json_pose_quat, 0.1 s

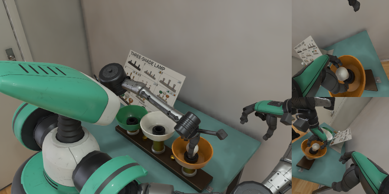R 541 -332 273, 2 14 -99, 18 97 14, 70, tips 15 5 124, 23 90 125, 6 89 125, -10 40 66, -21 39 60. L 417 -177 160, 0 0 -100, -90 -44 0, 59, tips 15 -10 125, 24 -84 125, 6 -84 125, -10 -40 66, -21 -39 60. Base. Camera -137 -504 823, 57 59 -57, 71 -71 -1
{"right": {"position": [0.541, -0.332, 0.273], "rotation": [0.003, 0.090, 0.993, 0.072], "gripper": 0.070, "thumb": [0.015, 0.005, 0.124], "index": [0.023, 0.090, 0.125], "middle": [0.006, 0.089, 0.125], "ring": [-0.010, 0.040, 0.066], "little": [-0.021, 0.039, 0.060]}, "left": {"position": [0.417, -0.177, 0.160], "rotation": [0.001, -0.850, 0.527, 0.000], "gripper": 0.059, "thumb": [0.015, -0.010, 0.125], "index": [0.024, -0.084, 0.125], "middle": [0.006, -0.084, 0.125], "ring": [-0.010, -0.040, 0.066], "little": [-0.021, -0.039, 0.060]}, "base": [0.000, 0.000, 0.000]}

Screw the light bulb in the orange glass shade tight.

{"right": {"position": [0.540, -0.331, 0.274]}, "left": {"position": [0.417, -0.176, 0.160], "rotation": [0.004, -0.852, 0.523, 0.001], "thumb": [0.016, -0.010, 0.125], "middle": [0.006, -0.083, 0.125], "ring": [-0.010, -0.041, 0.065], "little": [-0.021, -0.039, 0.059]}}
